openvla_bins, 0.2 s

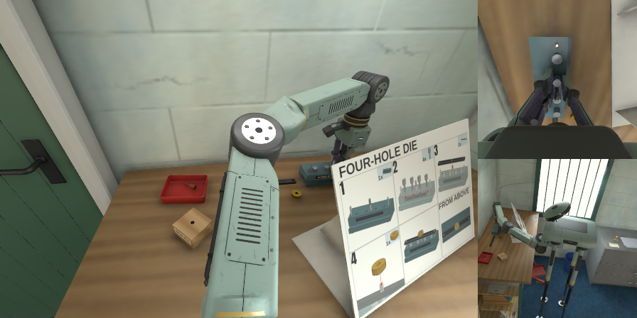R 322 19 666, 0 81 59, 13 58 -80, 14. Base. Camera 1352, 0 -81 -59

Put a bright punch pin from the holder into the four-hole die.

128 129 128 128 128 128 67 128 128 128
